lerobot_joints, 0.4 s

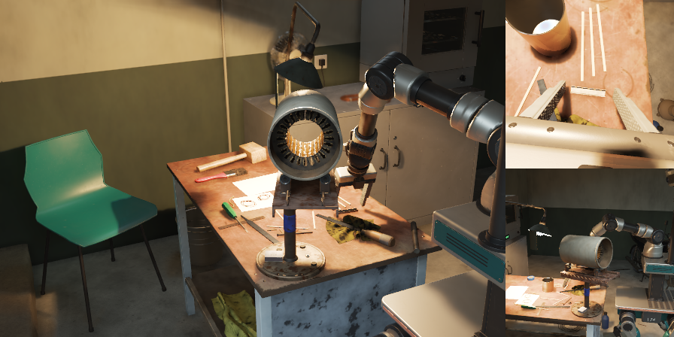R joints -24 68 -25 86 -113 -14 -36, 672 39 33, 40 -7 -91, -16 -99 0, 96. Torso joints 274. Camera -844 960 868, 87 -33 -37, -37 -93 -4
{"j1.pos": -23.5, "j2.pos": 68.0, "j3.pos": -25.4, "j4.pos": 85.9, "j5.pos": -113.1, "j6.pos": -13.7, "j7.pos": -36.3, "grip.pos": 75, "t1.pos": 274.2}

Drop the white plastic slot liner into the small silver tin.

{"j1.pos": -22.4, "j2.pos": 70.2, "j3.pos": -24.0, "j4.pos": 84.1, "j5.pos": -112.2, "j6.pos": -12.4, "j7.pos": -37.2, "grip.pos": 75, "t1.pos": 274.2}
